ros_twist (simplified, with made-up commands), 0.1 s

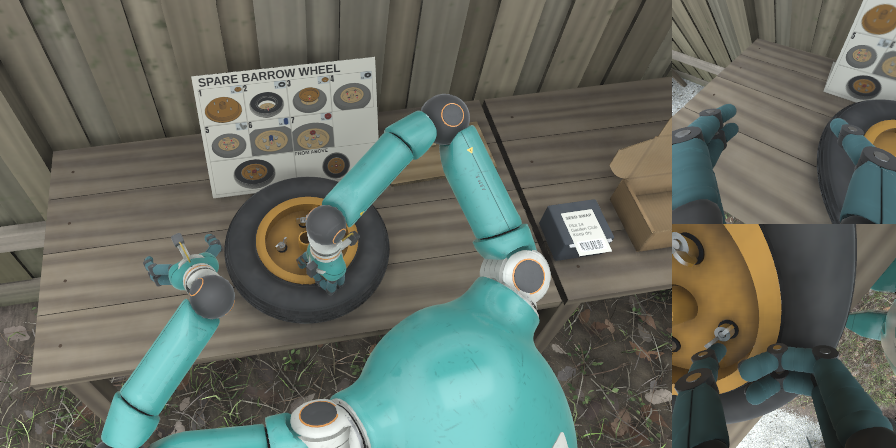R 355 18 85, 0 0 -100, -100 -8 0, 36, tips 0 -74 144, 12 -21 97, -12 -22 98. L 543 229 199, 81 -11 -58, -14 -99 -1, 105, tips 0 62 145, 12 -60 147, -12 -60 147. Base. Camera -114 394 1246, 42 -36 -84, -64 -77 1

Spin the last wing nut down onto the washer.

right_twist: {linear: {x: 0.008, y: -0.099, z: -0.003}, angular: {x: 0.00, y: 0.00, z: 0.00}}
right_gripper: {position: 0.038}
right_thumb: {thumb_x: 0.000, thumb_y: 0.000, thumb_z: 0.000}
right_index: {index_x: 0.000, index_y: 0.000, index_z: 0.000}
right_middle: {middle_x: 0.000, middle_y: 0.000, middle_z: 0.000}
left_twist: {linear: {x: 0.000, y: 0.000, z: 0.000}, angular: {x: 0.00, y: 0.00, z: 0.00}}
left_gripper: {position: 0.105}
left_thumb: {thumb_x: 0.000, thumb_y: 0.000, thumb_z: 0.000}
left_index: {index_x: 0.000, index_y: 0.000, index_z: 0.000}
left_middle: {middle_x: 0.000, middle_y: 0.000, middle_z: 0.000}
cmd_vel: {linear: {x: 0.000, y: 0.000}, angular: {z: 0.00}}
